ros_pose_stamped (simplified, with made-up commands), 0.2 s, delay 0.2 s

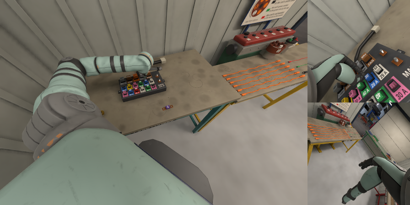R 356 -472 358, 0 0 -100, 91 -42 0, 81, tips 13 -10 103, 18 89 104, 3 90 105. L 444 384 92, 0 0 -100, -62 -78 0, 0, tips 8 -39 101, 17 -37 103, 6 -37 57. Base. Camera 78 42 556, 43 33 -84, 57 -82 -3
right_pose: {position: {x: 0.3563, y: -0.4719, z: 0.3583}, orientation: {x: 0.843, y: 0.537, z: 0.001, w: 0.000}}
right_gripper: {position: 0.0806}
right_thumb: {thumb_x: 0.0126, thumb_y: -0.0104, thumb_z: 0.1033}
right_index: {index_x: 0.0178, index_y: 0.0890, index_z: 0.1043}
right_middle: {middle_x: 0.0034, middle_y: 0.0896, middle_z: 0.1053}
left_pose: {position: {x: 0.4441, y: 0.3843, z: 0.0922}, orientation: {x: 0.944, y: -0.330, z: -0.001, w: 0.001}}
left_gripper: {position: 0.0000}
left_thumb: {thumb_x: 0.0081, thumb_y: -0.0386, thumb_z: 0.1012}
left_index: {index_x: 0.0170, index_y: -0.0373, index_z: 0.1031}
left_middle: {middle_x: 0.0055, middle_y: -0.0366, middle_z: 0.0573}
base: {forward: 0.0000, left: 0.0000, turn_left: 0.000}

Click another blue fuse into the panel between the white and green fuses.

right_pose: {position: {x: 0.3563, y: -0.4720, z: 0.3580}, orientation: {x: 0.843, y: 0.537, z: 0.000, w: 0.000}}
left_pose: {position: {x: 0.4443, y: 0.3836, z: 0.0867}, orientation: {x: 0.947, y: -0.322, z: -0.001, w: 0.001}}
left_gripper: {position: 0.0165}
left_thumb: {thumb_x: 0.0108, thumb_y: -0.0199, thumb_z: 0.1035}
left_index: {index_x: 0.0150, index_y: -0.0596, index_z: 0.1056}
left_middle: {middle_x: 0.0055, middle_y: -0.0366, middle_z: 0.0617}
base: {forward: 0.0001, left: -0.0001, turn_left: 0.000}
